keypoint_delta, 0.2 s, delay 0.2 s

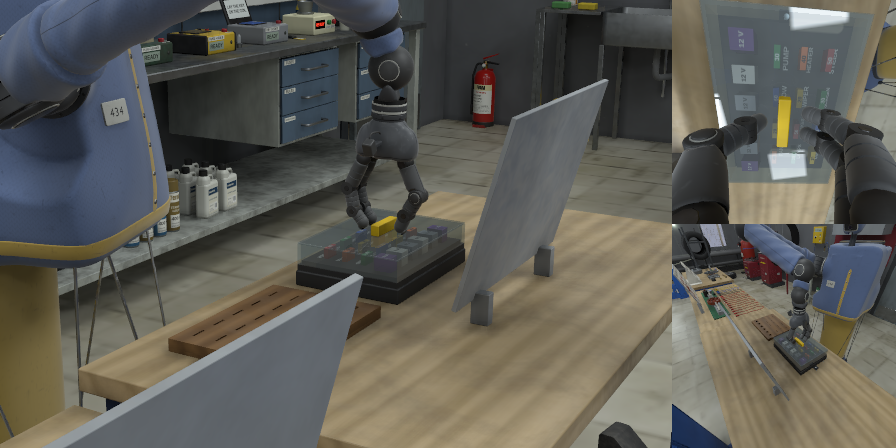R 87 523 1877, -3 100 2, -86 -3 51, 44, tips 0 -34 177, 15 32 178, -15 33 178. Base. Camera 624, 0 27 96, 100 -1 0

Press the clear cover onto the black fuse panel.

R499477499504500498496500503t500500500i500500500m500500500 B500500500
